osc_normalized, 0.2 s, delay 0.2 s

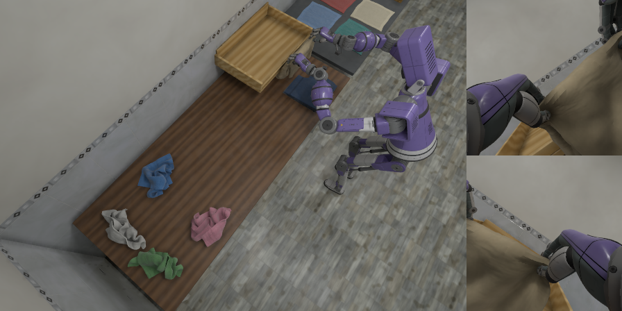R 712 -118 305, 70 7 -71, 71 7 70, 3, tips 18 41 123, 23 60 127, 3 57 126, -12 51 122. L 722 87 274, 70 -9 -71, -70 10 -70, 3, tips 15 -42 122, 20 -61 125, 4 -58 127, -13 -53 122. Base. Camera 270 1280 1583, 24 -33 -91, -79 -62 2

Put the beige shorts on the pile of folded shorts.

[-0.079, -0.005, -0.099, 0.000, 0.000, 0.000, 1.00, 0.000, 0.000, 0.000, 0.000, 0.000, 0.000, 0.000, 0.000, 0.000, 0.000, 0.000, 0.000, -0.067, -0.001, -0.101, 0.000, 0.000, 0.000, 1.00, 0.000, 0.000, 0.000, 0.000, 0.000, 0.000, 0.000, 0.000, 0.000, 0.000, 0.000, 0.000, 0.000, 0.000, 0.000]
